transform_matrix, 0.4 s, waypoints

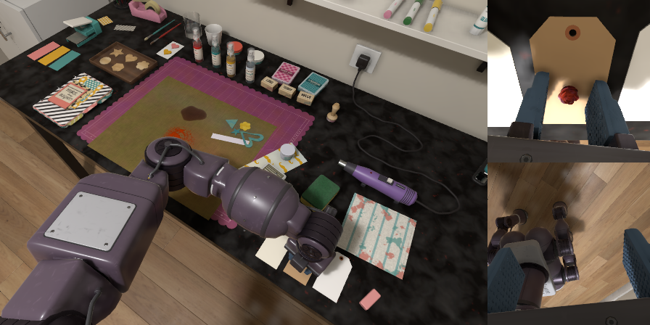R 530 -306 304, 0 0 -100, 0 -100 0, 94. L 675 347 14, 0 0 -100, 57 -82 0, 37. Camera 486 187 726, 12 54 -83, 98 -20 1
right matrix: 1.000 0.001 -0.001 0.530 0.001 -1.000 0.000 -0.306 -0.001 0.000 -1.000 0.304; gripper: 0.094
left matrix: 0.822 0.570 -0.002 0.675 0.570 -0.822 -0.001 0.347 -0.002 0.000 -1.000 0.014; gripper: 0.037

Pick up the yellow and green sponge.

right matrix: 1.000 0.001 0.000 0.530 0.001 -1.000 0.000 -0.306 0.000 0.000 -1.000 0.304
left matrix: 0.822 0.569 -0.002 0.675 0.569 -0.822 -0.002 0.346 -0.002 0.000 -1.000 0.019; gripper: 0.040
